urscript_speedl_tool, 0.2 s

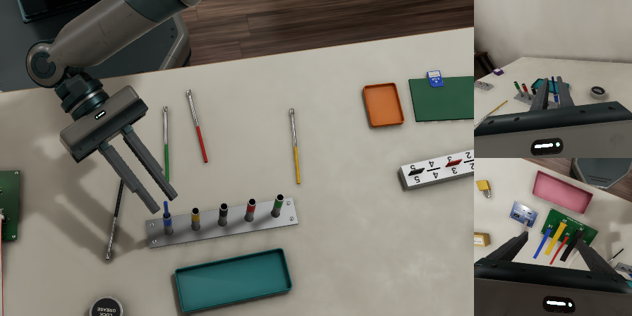R -497 1083 395, 0 100 0, 94 0 34, 128. L -58 1123 385, 62 26 -74, -76 -1 -65, 22. Camera 1258, 5 93 37, 100 -5 0

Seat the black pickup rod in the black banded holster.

speedl(in_tool([0.000, 0.000, 0.000, 0.00, 0.00, 0.00]), a=5) # right
rq_move(0) # right
speedl(in_tool([0.026, 0.005, -0.080, -0.03, -0.16, 0.54]), a=5) # left
rq_move(212) # left
